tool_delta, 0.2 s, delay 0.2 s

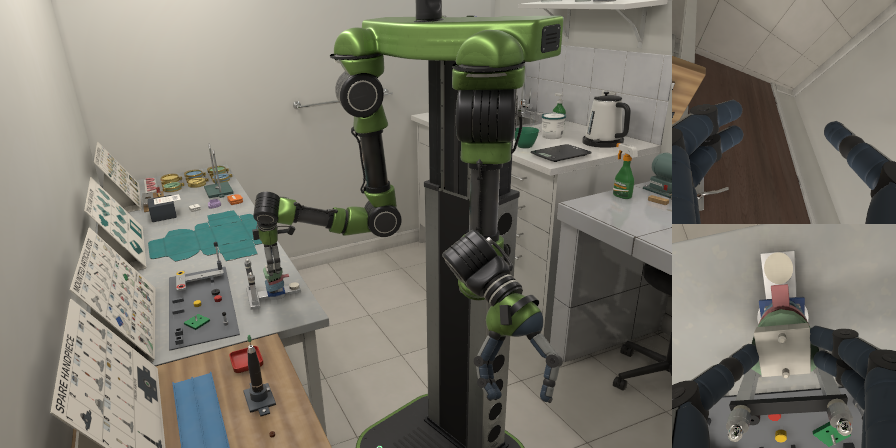R -265 798 1535, 0 100 -1, 27 -1 -96, 41, tips 0 -28 145, 12 27 147, -12 32 147. L 244 612 690, -7 79 -61, 81 -31 -49, 67, tips 0 42 145, 12 -42 147, -12 -41 147. Base. Camera 1705, -3 40 92, 100 8 0

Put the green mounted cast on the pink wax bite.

R500500495500500500505t500495501i500505500m500501499 L500500500500500500501t500500500i500500500m500500500 B500500500
